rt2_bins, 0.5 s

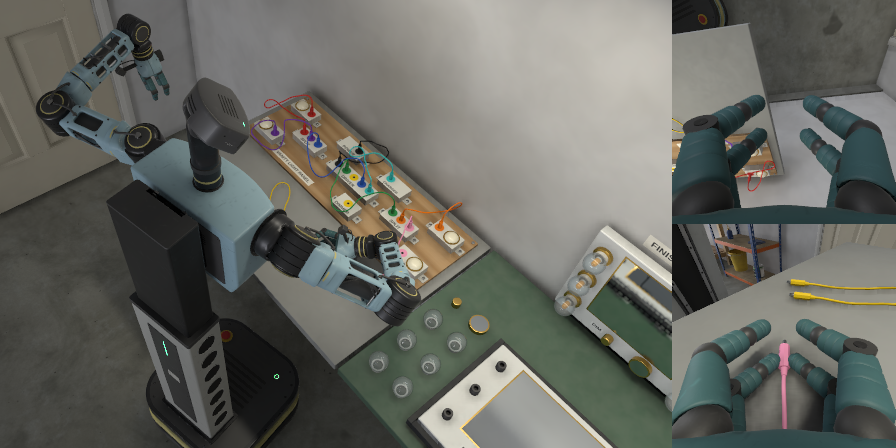R 303 -111 28, -47 82 -31, 87 50 0, 22, tips 19 -19 131, 19 19 131, -19 11 129, -19 -11 129. L 336 528 229, 13 -5 -99, 33 95 0, 33, tips 19 25 131, 19 -25 131, -19 -25 131, -19 24 131. Base. Camera -549 -735 1500, 52 33 -79, 62 -78 7

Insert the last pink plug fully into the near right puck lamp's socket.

0 135 122 163 111 118 110 204 128 128 128 128 128 128 128 128 128 128 128 128 128 128 128 128 128 128 179 128 128 128 128 128 128 128 128 128 128 128 128 128 128 128
